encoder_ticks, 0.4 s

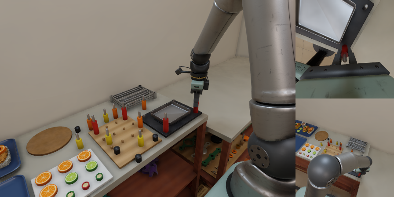R joints 23 17 -9 121 4 42 -64, 398 -213 63, 0 0 -100, 50 -87 0, 20. Torso joints 485. Base. Camera 0 391 471, 69 -55 -47, -65 -76 -5
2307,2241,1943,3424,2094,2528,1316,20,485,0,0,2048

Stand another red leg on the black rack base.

2306,2238,1943,3424,2093,2532,1316,44,485,0,0,2048
